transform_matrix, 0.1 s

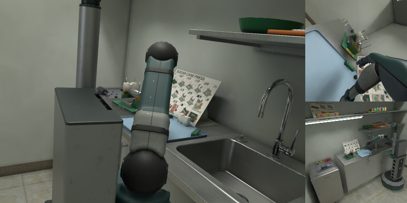R 405 630 1020, 36 13 -92, 14 97 19, 96, tips 15 -13 123, 21 106 124, 4 106 126. Base. Camera -186 -495 1371, 43 87 -25, 90 -41 12
matrix: -0.921 0.139 0.364 0.405 0.197 0.972 0.127 0.630 -0.336 0.189 -0.923 1.020; gripper: 0.096; thumb: 0.015 -0.013 0.123; index: 0.021 0.106 0.124; middle: 0.004 0.106 0.126
base: 0.000 0.000 0.000

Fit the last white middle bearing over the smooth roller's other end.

matrix: -0.879 0.049 0.474 0.448 0.112 0.988 0.107 0.634 -0.463 0.147 -0.874 1.013; middle: 0.004 0.106 0.125
base: 0.000 0.000 -0.001
